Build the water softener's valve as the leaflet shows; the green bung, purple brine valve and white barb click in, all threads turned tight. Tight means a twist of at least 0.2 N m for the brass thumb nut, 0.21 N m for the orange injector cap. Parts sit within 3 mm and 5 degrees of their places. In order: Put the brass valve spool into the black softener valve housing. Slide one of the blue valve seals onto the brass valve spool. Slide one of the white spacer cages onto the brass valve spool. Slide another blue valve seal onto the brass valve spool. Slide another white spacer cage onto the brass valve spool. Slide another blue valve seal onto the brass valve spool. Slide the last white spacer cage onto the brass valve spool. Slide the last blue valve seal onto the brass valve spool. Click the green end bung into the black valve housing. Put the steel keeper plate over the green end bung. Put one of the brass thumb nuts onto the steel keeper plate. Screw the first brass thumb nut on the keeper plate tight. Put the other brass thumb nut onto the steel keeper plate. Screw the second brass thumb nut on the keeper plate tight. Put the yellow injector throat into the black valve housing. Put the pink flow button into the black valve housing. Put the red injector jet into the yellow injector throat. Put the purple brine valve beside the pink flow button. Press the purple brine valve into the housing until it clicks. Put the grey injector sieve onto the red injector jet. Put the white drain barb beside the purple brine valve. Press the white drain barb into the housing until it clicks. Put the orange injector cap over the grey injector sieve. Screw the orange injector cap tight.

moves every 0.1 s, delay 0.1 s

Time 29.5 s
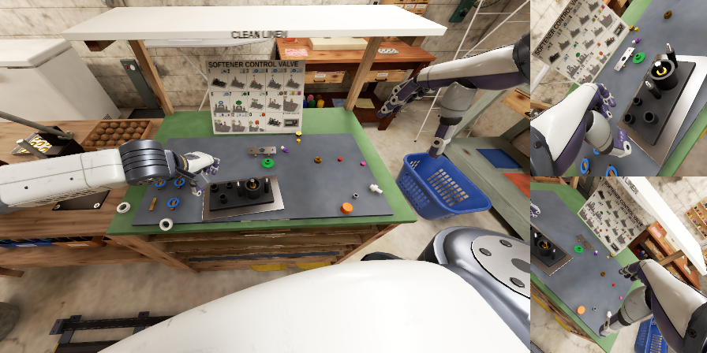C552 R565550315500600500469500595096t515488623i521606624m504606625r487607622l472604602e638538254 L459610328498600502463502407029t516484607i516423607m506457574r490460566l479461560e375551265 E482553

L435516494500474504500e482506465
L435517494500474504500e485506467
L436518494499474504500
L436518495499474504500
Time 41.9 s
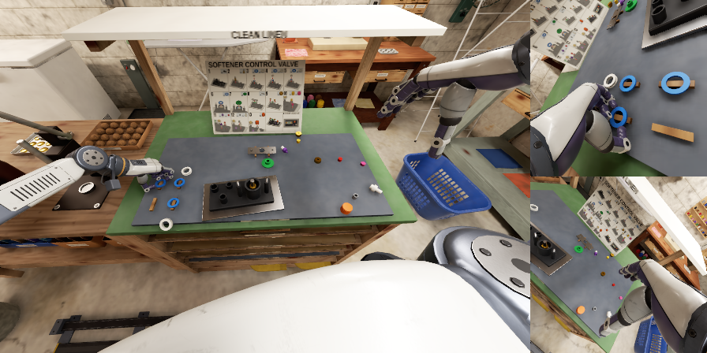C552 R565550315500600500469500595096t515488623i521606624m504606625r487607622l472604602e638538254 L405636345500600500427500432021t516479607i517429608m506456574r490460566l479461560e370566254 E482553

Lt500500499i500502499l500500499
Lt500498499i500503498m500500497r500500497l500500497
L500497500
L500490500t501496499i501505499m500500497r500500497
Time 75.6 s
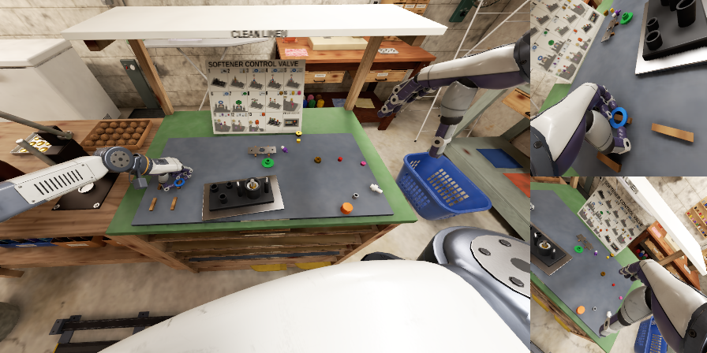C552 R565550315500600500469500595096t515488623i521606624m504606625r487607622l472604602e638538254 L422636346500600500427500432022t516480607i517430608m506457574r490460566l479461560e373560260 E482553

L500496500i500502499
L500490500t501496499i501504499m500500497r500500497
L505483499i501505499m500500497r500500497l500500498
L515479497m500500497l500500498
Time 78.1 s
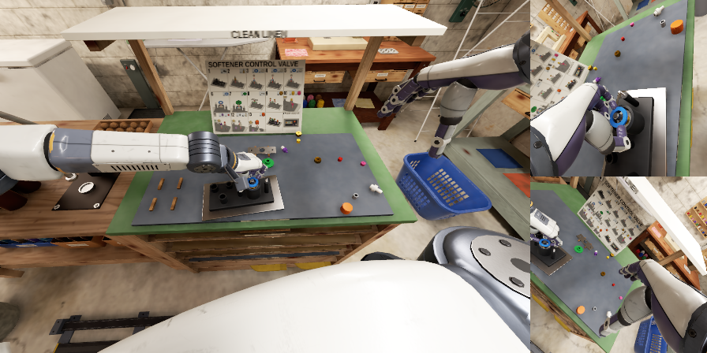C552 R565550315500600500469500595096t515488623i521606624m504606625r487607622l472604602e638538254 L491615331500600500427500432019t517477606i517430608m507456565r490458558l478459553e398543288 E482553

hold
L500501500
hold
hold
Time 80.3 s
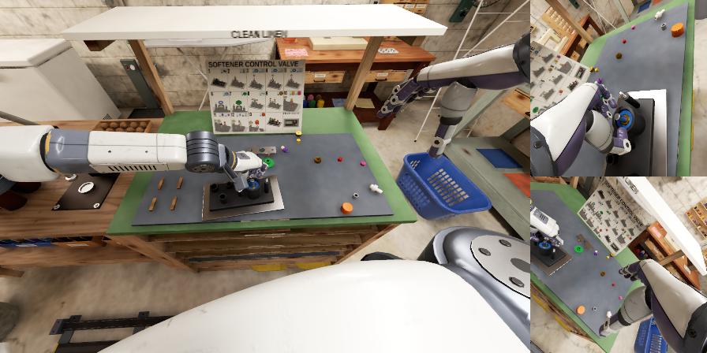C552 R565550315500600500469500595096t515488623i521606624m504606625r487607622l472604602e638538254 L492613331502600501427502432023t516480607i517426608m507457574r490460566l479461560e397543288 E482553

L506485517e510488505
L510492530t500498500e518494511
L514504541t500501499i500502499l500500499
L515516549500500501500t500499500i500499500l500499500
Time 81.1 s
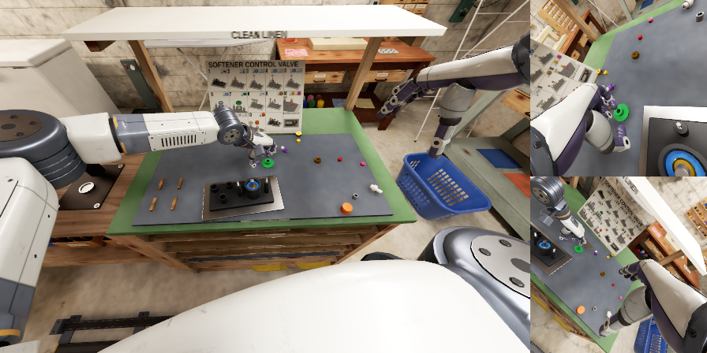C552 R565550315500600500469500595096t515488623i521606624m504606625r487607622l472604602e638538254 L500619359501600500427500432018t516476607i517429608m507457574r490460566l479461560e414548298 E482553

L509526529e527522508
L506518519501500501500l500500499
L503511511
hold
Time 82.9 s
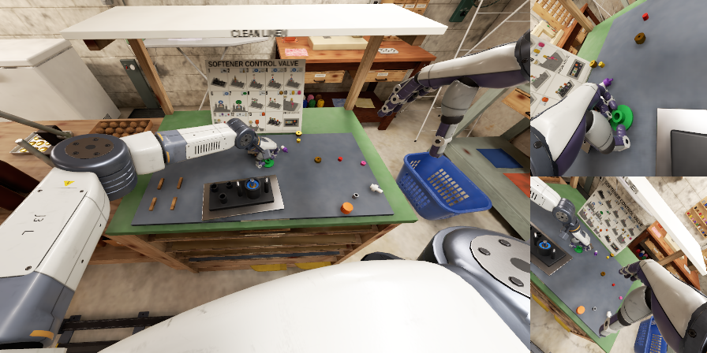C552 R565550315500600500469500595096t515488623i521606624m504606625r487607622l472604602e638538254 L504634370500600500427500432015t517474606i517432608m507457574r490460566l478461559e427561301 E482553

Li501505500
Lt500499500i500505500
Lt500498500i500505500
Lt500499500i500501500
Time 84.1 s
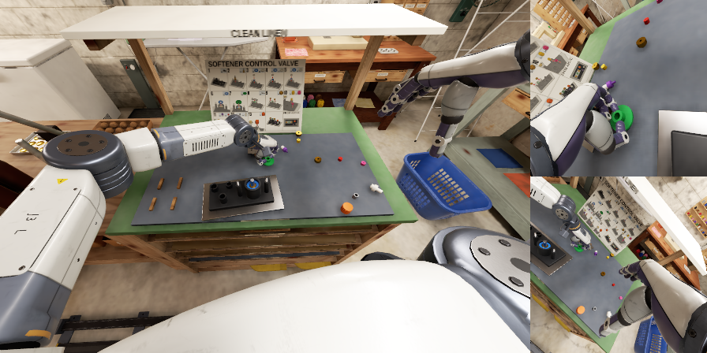C552 R565550315500600500469500595096t515488623i521606624m504606625r487607622l472604602e638538254 L504630369500600500426500432007t518470606i518438608m507457568r490460561l479460555e426559301 E482553

L489466468e471464492
L486463458m500500497r500499497l500499498
L485461452
L484463450
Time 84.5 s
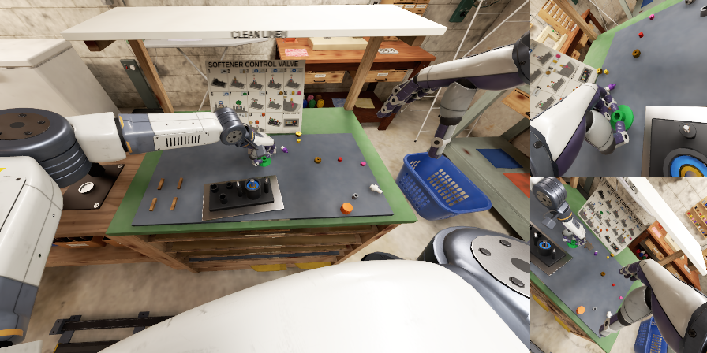C552 R565550315500600500469500595096t515488623i521606624m504606625r487607622l472604602e638538254 L499617356500600501427500432007t518469606i518438608m507457565r491460558l479460553e416548298 E482553

L484467450m500499498r499499499l500499498
L485477454e472476480
L488489461
L492500472m500499500r500498499
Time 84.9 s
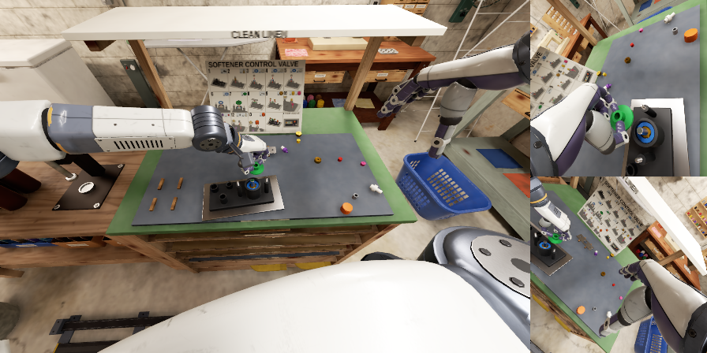C552 R565550315500600500469500595096t515488623i521606624m504606625r487607622l472604602e638538254 L494606339500600501427501432008t518469606i518438608m507456563r490459557l478458551e403536290 E482553

L495507483
L497508492
hold
hold
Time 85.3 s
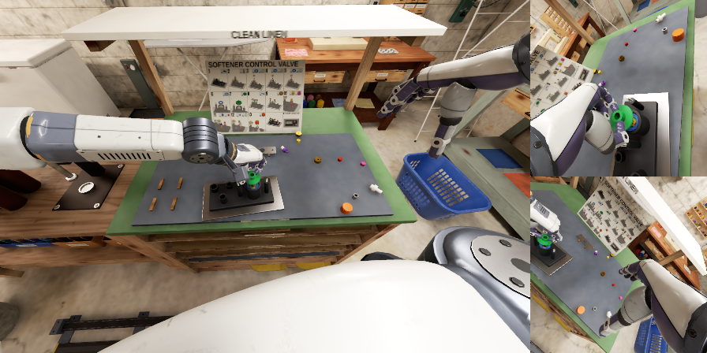C552 R565550315500600500469500595096t515488623i521606624m504606625r487607622l472604602e638538254 L491607331500600501427500432008t518469606i518438608m507455563r490457556l478458551e398536287 E482553

hold
L500502500500500499500
L500504500
L500508500500500499500
L500509500500500499500
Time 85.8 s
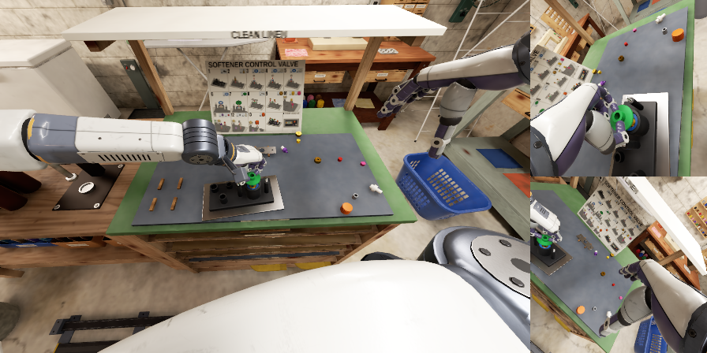C552 R565550315500600500469500595096t515488623i521606624m504606625r487607622l472604602e638538254 L491608331501600500427501432008t518469606i518438608m507455563r490457556l478458551e398537287 E482553

L500512500
L500512500
L500511500
L500509500
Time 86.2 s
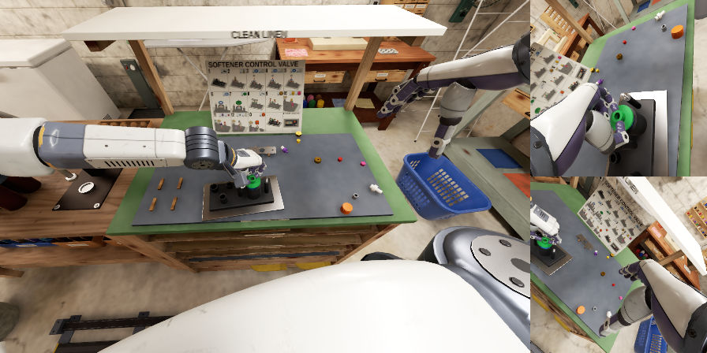C552 R565550315500600500469500595096t515488623i521606624m504606625r487607622l472604602e638538254 L491612331501600500427501432008t518469606i518438608m507455563r490457556l478458551e398540288 E482553

L500505500
hold
hold
L500505500
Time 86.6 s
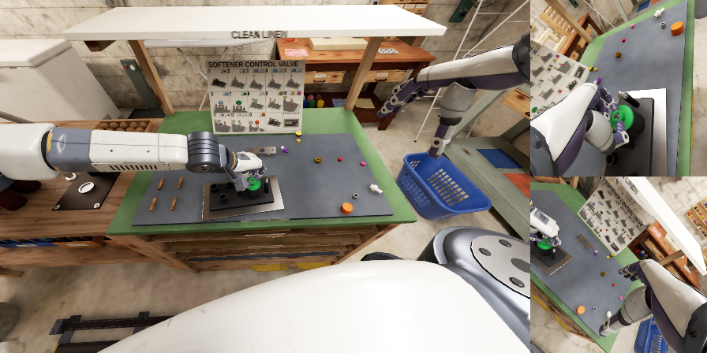C552 R565550315500600500469500595096t515488623i521606624m504606625r487607622l472604602e638538254 L491615331501600500427501432008t518469606i518438608m507455563r490457556l478458551e398542288 E482553

L500510500
L500513500
L500516500
L500518500
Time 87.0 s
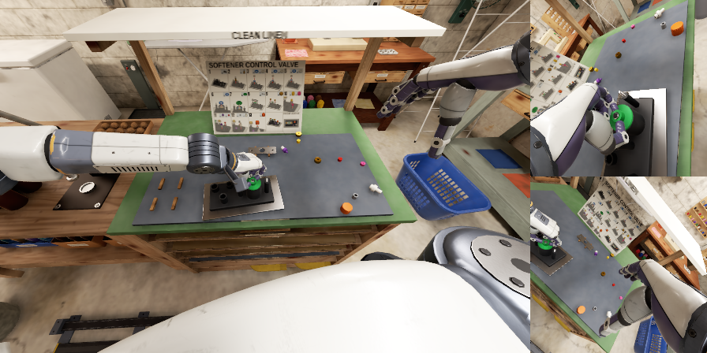C552 R565550315500600500469500595096t515488623i521606624m504606625r487607622l472604602e638538255 L492616332502600501427503432008t518469605i518437607m507455563r490457556l478458551e398543289 E482553

L500520500
hold
hold
L500514501
L501509500e503500502
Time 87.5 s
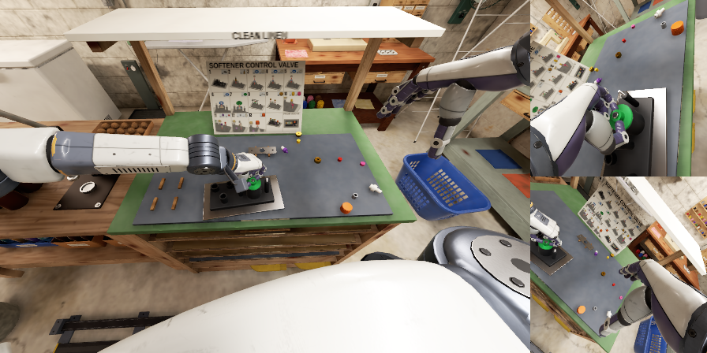C552 R565550315500600500469500595096t515488623i521606624m504606625r487607622l472604602e638538255 L492616332502600502427503432008t518469605i518437606m507455563r490457556l478458551e398544290 E482553

L501504500
L501499500
L500496500
L500495500
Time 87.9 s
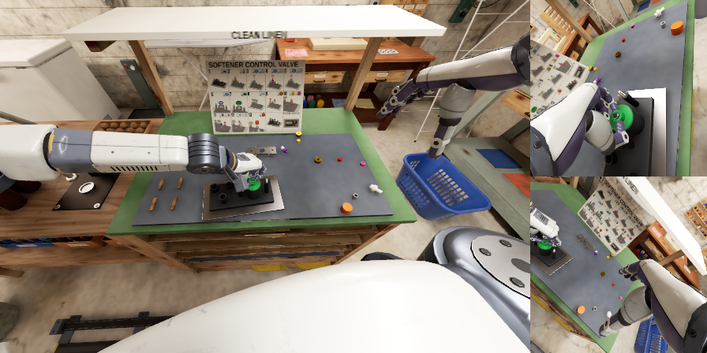C552 R565551315500600500469500595096t515488623i521606624m504606625r487607622l472604602e638538254 L491615331502600500427501432008t518469606i518437607m507455563r490457556l478458551e398542288 E482553

L500495500
hold
hold
hold
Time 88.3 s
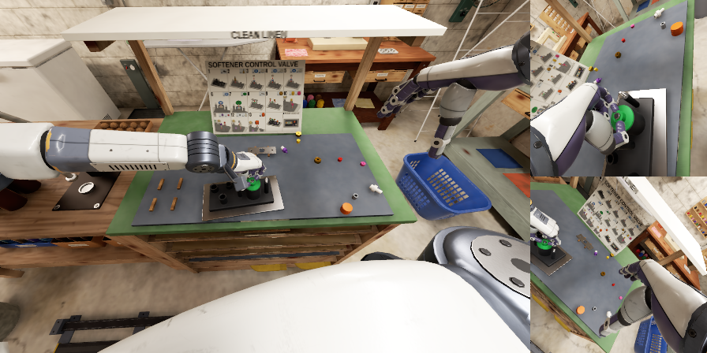C552 R565551315500600500469500595096t515488623i521606624m504606625r487607622l472604602e638538254 L491615331501600500427501432008t518469607i518438608m507455563r490457556l478458551e398541288 E482553

Lt500497498i501504498
Lt500500499i500501500
Lt500502500i500498500
Lt500504500i500496499
Lt499507501i499493499m500501503r500501502l500501501
L500501500t499505500m500501506r500503503l501502505
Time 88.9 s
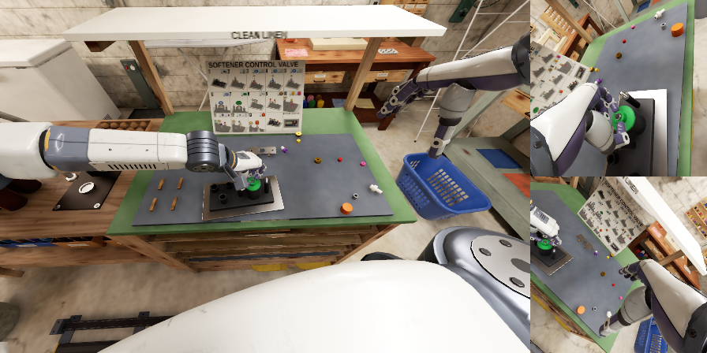C552 R565551315500600500469500595096t515488623i521606624m504606625r487607622l472604602e638538254 L491614331502600501427502432011t518472607i518436608m507455563r490457556l478458551e398541288 E482553

Lt499502499r500502506l500501504
Lm500500506r500501504l501502504
L500497500500499500500m500500505l500501504
L500491500500498500500i500501500m500500504r500499504l501501504
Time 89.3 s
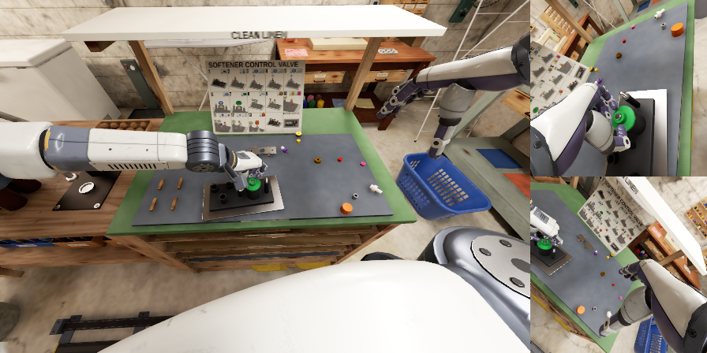C552 R565551315500600500469500595096t515488623i521606624m504606625r487607622l472604602e638538254 L491614331501600500427501432018t517476606i517430608m507456569r490460561l478460555e398541288 E482553

L500488500500493500500m500500503
L500490500500487501500r500500502
L500493500500480501500r500500502l500500501
L501494500500476501500r500501501e509498506
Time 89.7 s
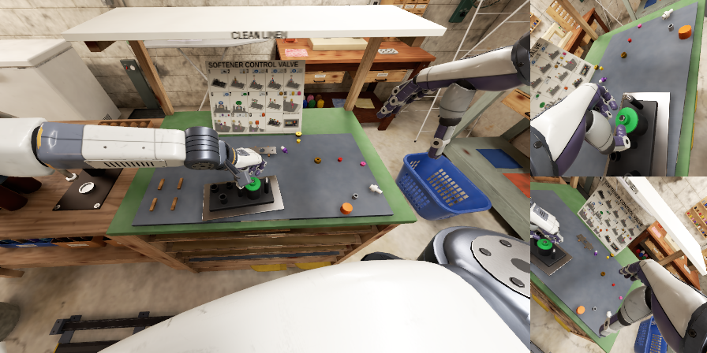C552 R565551315500600500469500595096t515488623i521606624m504606625r487607622l472604602e638538254 L491611331501600501431501428018t517476606i517431608m507456574r490459565l479461559e398540288 E482553

L501495500500476501500e511497507
L500497500500481501500e510496506
L500499500500489500500
L500499500500495500500
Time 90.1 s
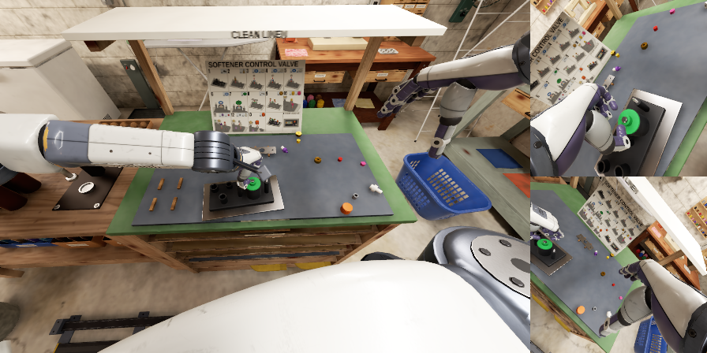C552 R565550315500600500469500595096t515488623i521606624m504606625r487607622l472604602e638538254 L491608331500600500458500409018t517476606i517431608m507456574r490460566l479461560e402539290 E482553

hold
hold
hold
B500499500
B499493496
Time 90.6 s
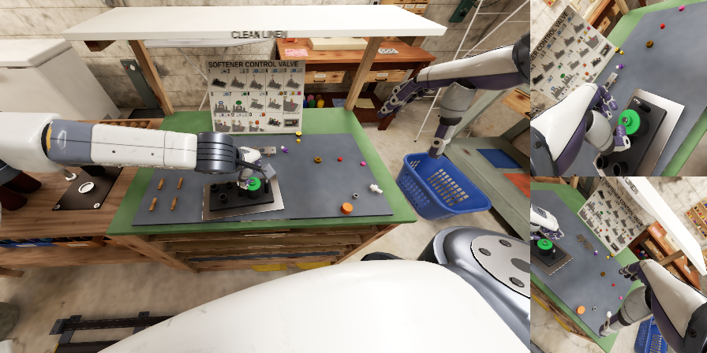C552 R565550315500600500469500595096t515488623i521606624m504606625r487607622l472604602e638538254 L491608331500600501462500407018t517476606i517431608m507456574r490460566l479461560e403538291 E482553

B495483489
B491470481
B489457474
B488447468
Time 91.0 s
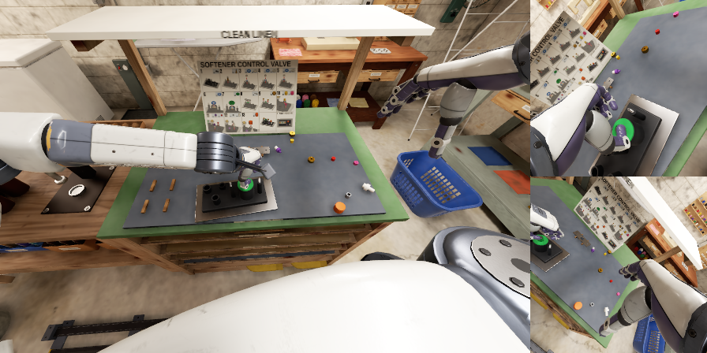C552 R566550315501600500469500595096t515488623i521606624m504606625r487607622l472604602e640538254 L492608331501600500462501408018t517476606i517431608m507456574r490460566l479461560e404538291 E482553

B487440464
B487436462
B489436461
B492438463
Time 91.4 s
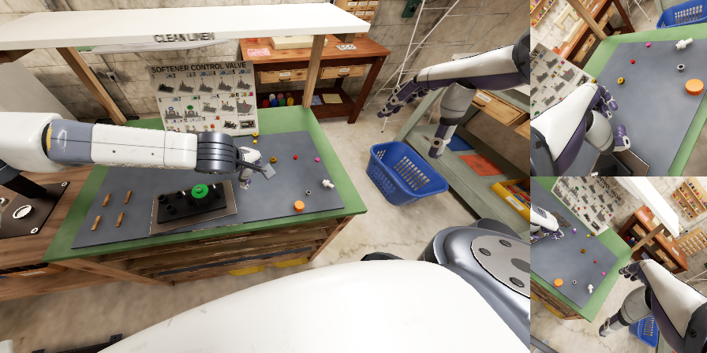C552 R566550315500600500469500595096t515488623i521606624m504606625r487607622l472604602e638538254 L491608331500600500462500408018t517476606i517431608m507456574r490460566l479461560e403538290 E482553

B494443466
B496450470
B498462476
B499474484
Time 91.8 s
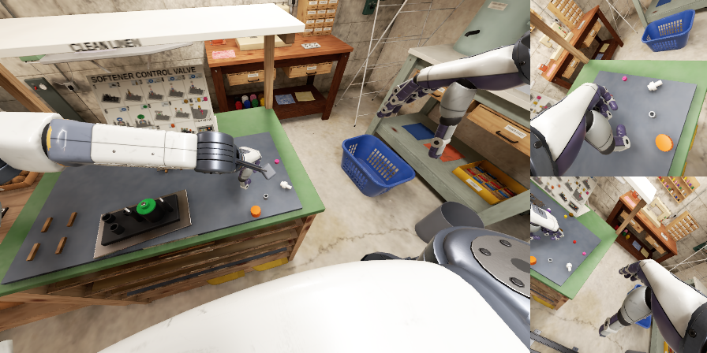C552 R565551315500600500469500595096t515488623i521606624m504606625r487607622l472604602e640538253 L491608331500600500462500408018t517476606i517431608m507456574r490460566l479461560e405538292 E482553

B499487492
hold
hold
hold
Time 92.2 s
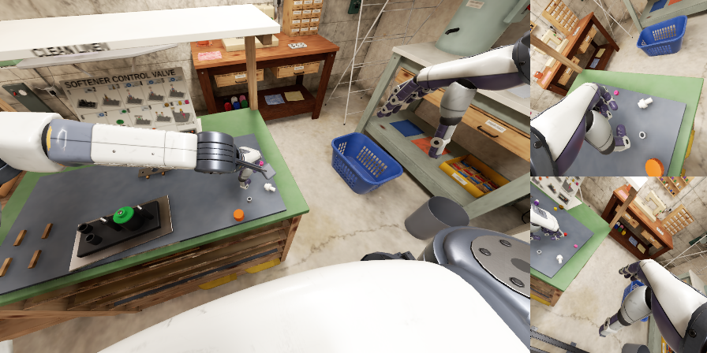C552 R565551315500600500469500595096t515488623i521606624m504606625r487607622l472604602e637538254 L491608331499600500462500407018t517476606i517431608m507456574r490460566l479461560e402538290 E482553

hold
hold
hold
hold
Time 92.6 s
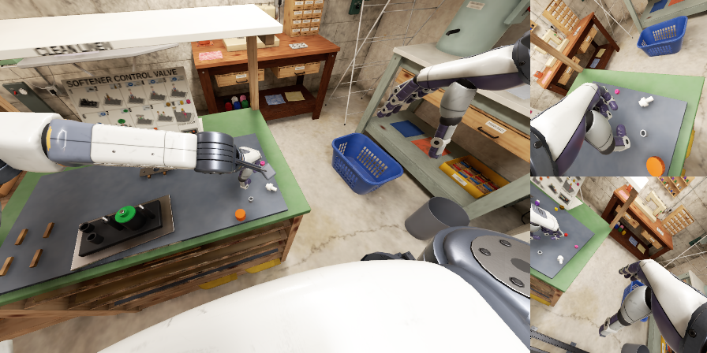C552 R565550315500600500469500595096t515488623i521606624m504606625r487607622l472604602e638538254 L491608331500600500462500408018t517476606i517431608m507456574r490460566l479461560e402538291 E482553

hold
E504500
E522498
E551495
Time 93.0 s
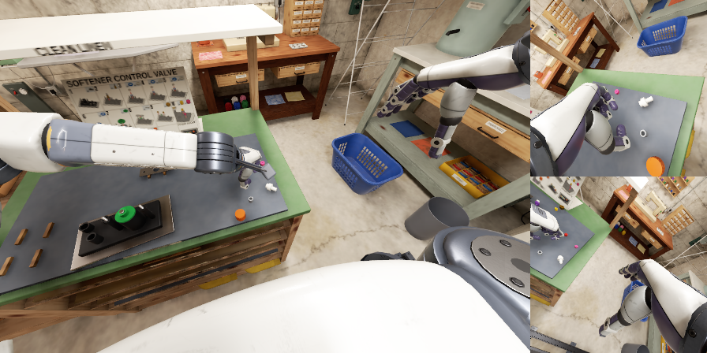C552 R566550315500600500469500595096t515488623i521606624m504606625r487607622l472604602e638538254 L492608331500600500462500408018t517476606i517431608m507456574r490460566l479461560e403538291 E482553

E586491
E615488
E634486
E638486
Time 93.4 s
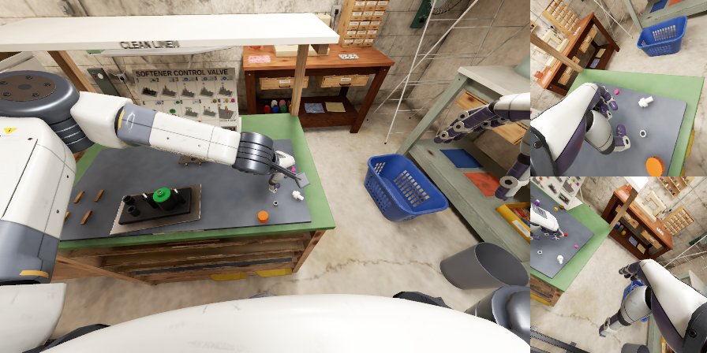C550 R587551293500600500498500600096t515488623i521606624m504606625r487607622l472604602e638539213 L520609329500600500437500422018t517476606i517431608m507456574r490460566l479461560e424539316 E499551

E626487
E601490
E566493
hold
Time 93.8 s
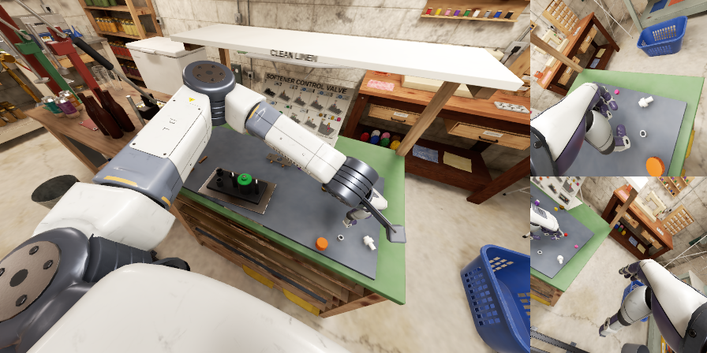C547 R607552239500600500550500587096t515488623i521606624m504606625r487607622l472604602e609540144 L569610305500600500406500466018t517476606i517431608m507456574r490460566l479461560e479540344 E530548

hold
hold
hold
hold
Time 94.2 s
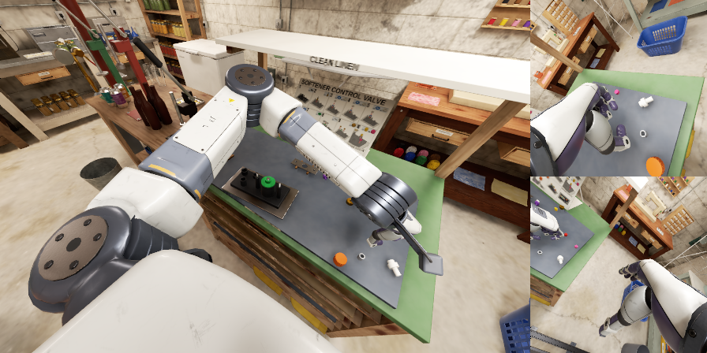C546 R607552226500600500560500580096t515488623i521606624m504606625r487607622l472604602e598540132 L577610296500600500403500478018t517476606i517431608m507456574r490460566l479461560e493540345 E537547

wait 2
Lt501501503i500497504m499500502
Lt501508512i500488513m499497518
Lt500522517i502475516m498484538
Lt499531513i505471511m499452546
Lt498527505i506478503m501442531
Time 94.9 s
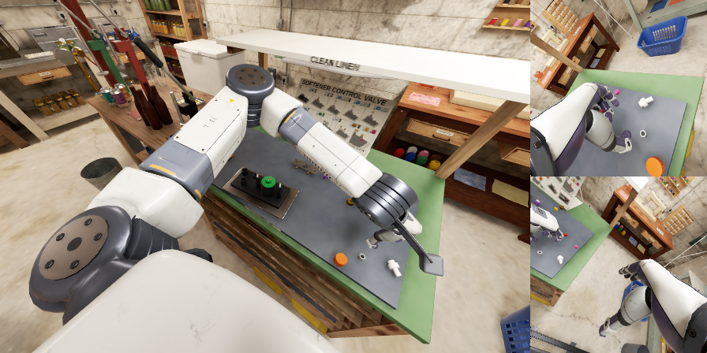C546 R607552226500600500560500580096t515488623i521606624m504606625r487607622l472604602e598540132 L577610296500600500403500478035t518485618i517417621m505454594r490460566l479461560e493540345 E537547

Li505490499m502462512
Lt499506499i503497499m502478500
hold
Lm500494500
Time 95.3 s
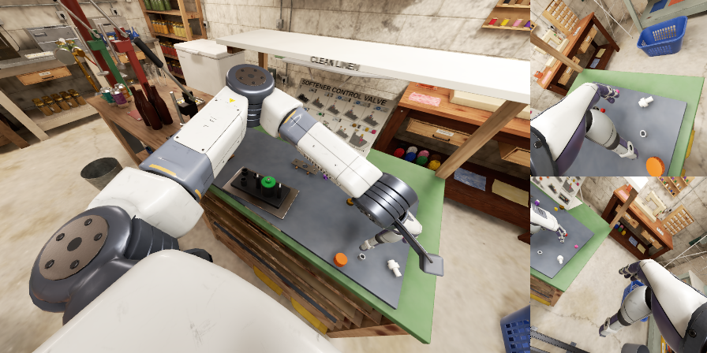C546 R607552226500600500560500580096t515488623i521606624m504606625r487607622l472604602e598540132 L577610296500600500403500478096t515512623i524395624m506397625r490460566l479461560e493540345 E537547

Lt500497501i500504501m500504500
L497501508500498500500t500489501i500516501m500512500
L494502519500496500500t500489501m500512500
L488503536500493500500t500487500i500512500m500512500
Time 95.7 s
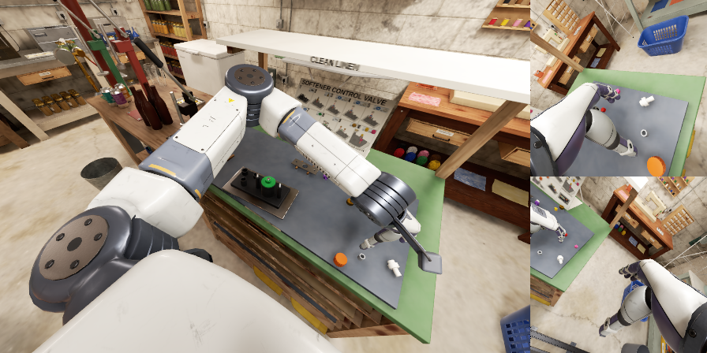C546 R607552226500600500560500580096t515488623i521606624m504606625r487607622l472604602e598540132 L576610298500600500403500476086t515505625i524405626m506402625r490460566l479461560e492540346 E537547

L483504550500490500500t500489500i500511500m500512500
L479506561500487500500t500487500i500506500m500512500e459502512
L478508565500486500500t500493500i500505500m500505500e458502510
L478508568500486500500t500495500i500503500m500504500e458503508
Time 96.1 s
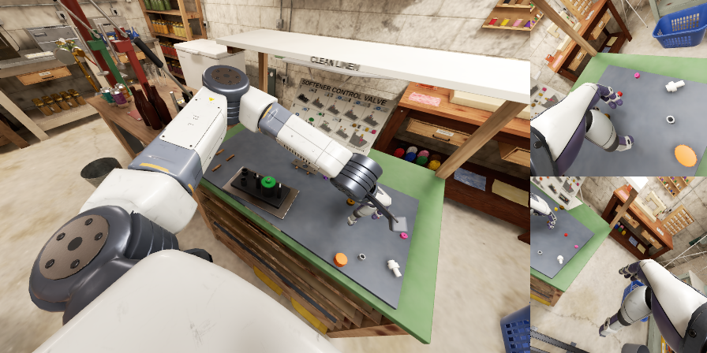C546 R607552226500600500560500580096t515488623i521606624m504606625r487607622l472604602e598540132 L570612318500600500407500463059t515491624i524417625m506417625r490460566l479461560e480542350 E537547

L478510568500486500500t500499500i500502500m500501500e461506506
L478511568500486500500t500495500i500503500m500504500r500500499l500499499e465507504
L478514567501486500500t500499500i500501500m500501500r500500501l500499500e472507502
L478514566501486500500t500495500i500503500m500503500r500500499l500500499
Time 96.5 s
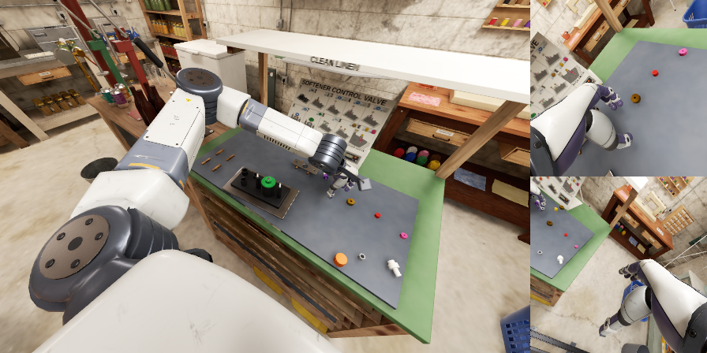C546 R607552226500600500560500580096t515488623i521606624m504606625r487607622l472604602e598540132 L562615341500600500415500448054t515488624i524420625m506419625r490460565l479461559e464544353 E537547

L478515566500486500500t500501500i500499500m500499500r500500501l500500501
L478517566500486500500i500499500m500499500
L479518566501486500500m500499500e489508500
L480517560501487500500
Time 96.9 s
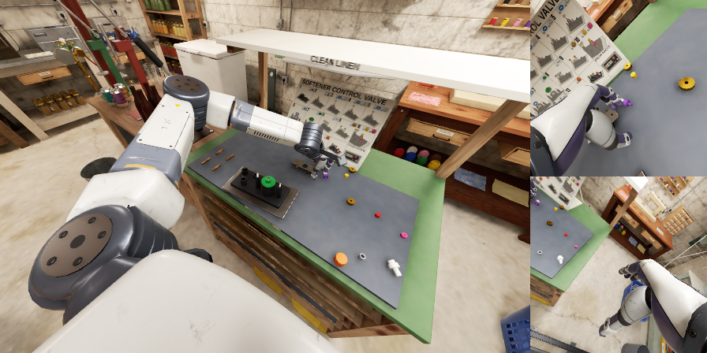C546 R607552226500600500560500580096t515488623i521606624m504606625r487607622l472604602e599540132 L552622371500600500428500431052t515486624i524420625m506419625r490460566l478461560e455547353 E537547

L483515552501489500500
L488513538500492500500
L492509525500495500500
L496505512
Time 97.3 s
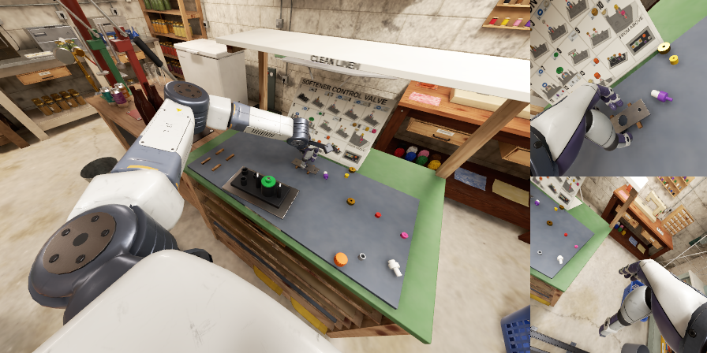C546 R607552226500600500560500580096t515488623i521606624m504606625r487607622l472604602e599540132 L546627390500600500438500421052t515487624i524420625m506419625r490460566l478461560e454550353 E537547

L499502504501499500500
hold
hold
L500500500
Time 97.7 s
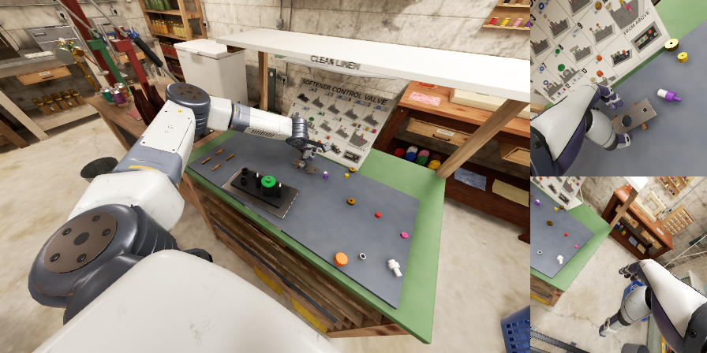C546 R607552226500600500560500580096t515488623i521606624m504606625r487607622l472604602e599540132 L546628392500600501439501421052t515487624i524420625m506419625r490460566l478461560e454551353 E537547

L500502500
L500506500
L501510500
L501512500
L501510500
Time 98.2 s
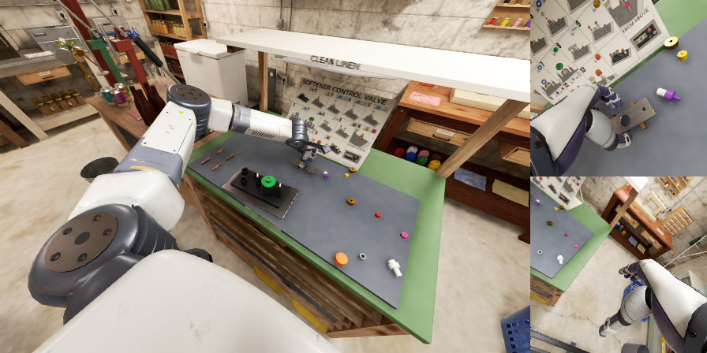C546 R607552226500600500560500580096t515488623i521606624m504606625r487607622l472604602e599540132 L546630392500600501439501421052t515487624i524420625m506419625r490460566l478461560e455552353 E537547

L500506499
hold
hold
hold
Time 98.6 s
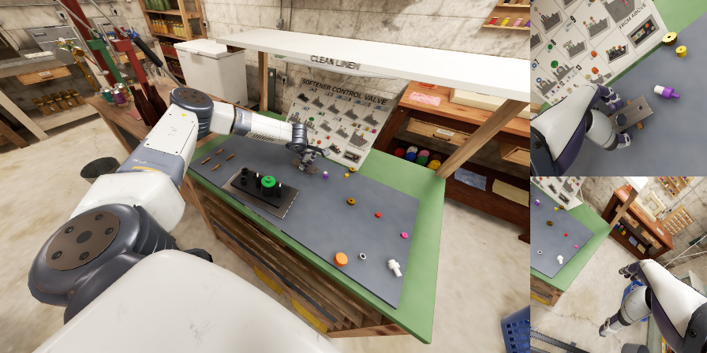C546 R607552226500600500560500580096t515488623i521606624m504606625r487607622l472604602e599540132 L546633392500600501439501421052t515487624i524420625m506419625r490460566l478461560e455554353 E537547

Lt500495500i500505500m500505500
hold
Lt500495500i500505500m500505500
Lt500496500i500505500m500505500
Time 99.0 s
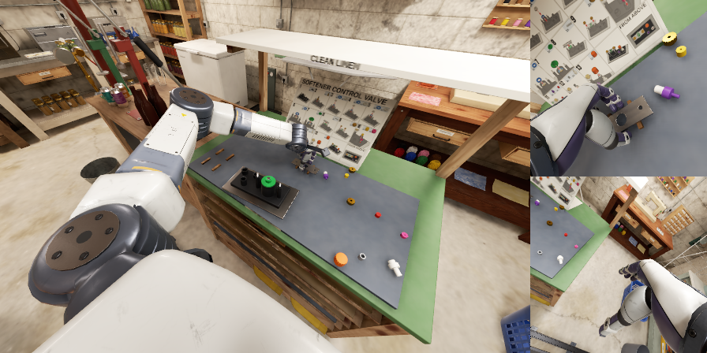C546 R607552226500600500560500580096t515488623i521606624m504606625r487607622l472604602e599540132 L546633392500600501439501421044t515483624i524424625m506424625r490460566l478461560e455554353 E537547

Lt500496500i500505500m500505500
Lt500496500i500505500m500505500
Lt499500500i500501500m500501500
Lt500495499i500502499m500502499r500500499l501500499
Lt500489498i499504499m500504498r500500497l501500497
Lt501485497i499507499m500506498
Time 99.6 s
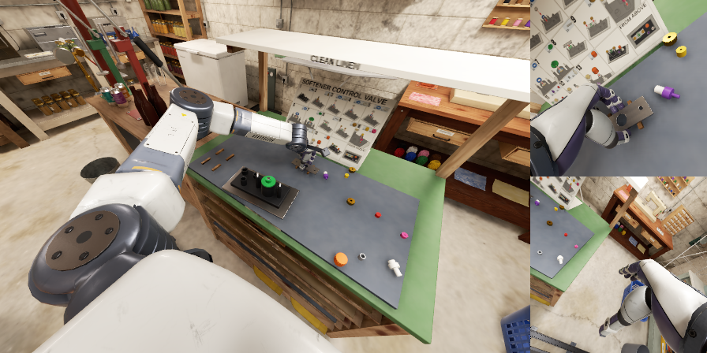C546 R607552226500600500560500580096t515488623i521606624m504606625r487607622l472604602e599540132 L546633392500600501439501421038t515481625i524428625m506428626r490460566l478461560e455554353 E537547

L500498500r500500497l501500497e501495500
L500492500t501485497i499508498m500507498r500500497l501500498
L498485498t501486497r500500497l500500498
L492480492500499500500m499508498r500500497l500500498
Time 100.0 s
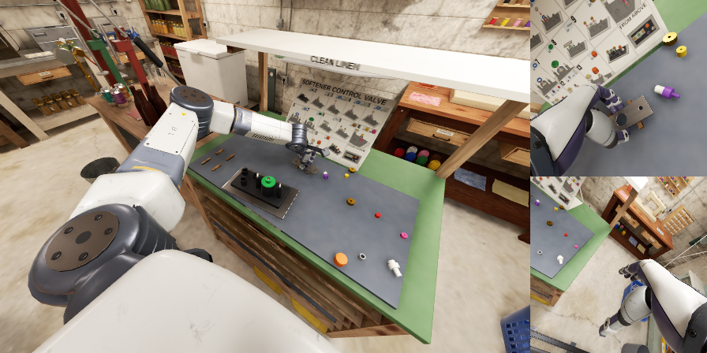C546 R607552226500600500560500580096t515488623i521606624m504606625r487607622l472604602e599540132 L546633391500600501439501421035t515479624i523429625m507428625r490460562l479461556e456553353 E537547

L483476484500498500500i500507499r500500497l500500498
L473471475500498500500
L465469468500497500500m500507498r500499498l500499498e458484492
L461467463499497500500e455486489
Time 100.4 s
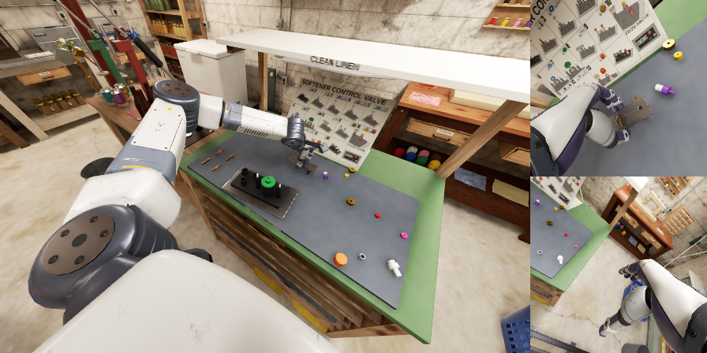C546 R607552226500600500560500580096t515488623i521606624m504606625r487607622l472604602e598540132 L540624386500600501441501419035t515479624i524429625m506429625r491460559l479460554e447549352 E537547

L459468460499497501500e453488486
L458469459499497501500r499499499l500499499e453492483
L457472459499497501500e452495480
L457478459499497501500e456500479
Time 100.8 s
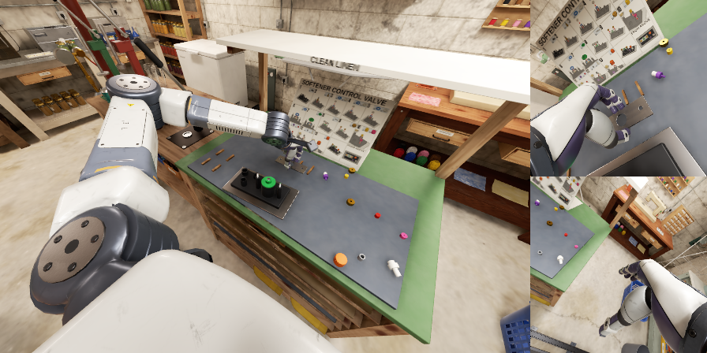C546 R607552226500600500560500580096t515488623i521606624m504606625r487607622l472604602e598540132 L524611371500600501444501417035t515479624i524429625m506429625r490459558l479459552e428544347 E537547

L460485462499497501500r500499499l500499499
L466495468499497500500
L475503476
L485508486499499501500
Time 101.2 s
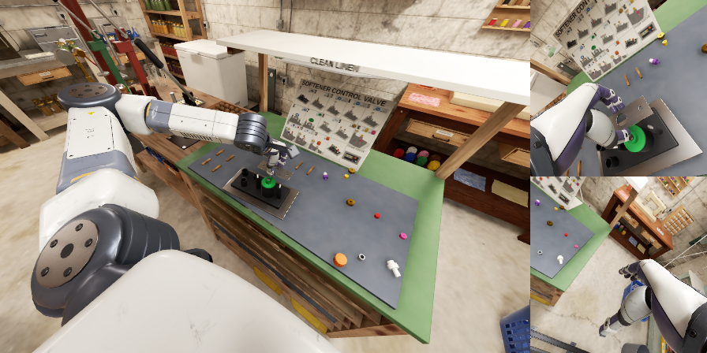C546 R607553226500600500560500580096t515488623i521606624m504606625r487607622l472604602e598540132 L510605358500600501448501415035t515479624i524429625m506429625r490458557l478458551e412547338 E537547

L493509493
hold
L499502499
hold
